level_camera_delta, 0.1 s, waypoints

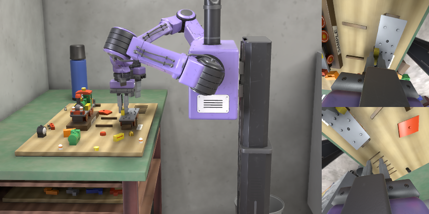R -122 420 1946, 0 100 0, -82 0 57, 23. L -160 448 1787, 0 100 0, 100 0 -7, 12. Base. Camera 526, 0 24 97, 100 2 0

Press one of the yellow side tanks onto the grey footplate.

R500501500 L500501500500499500505 B500500500
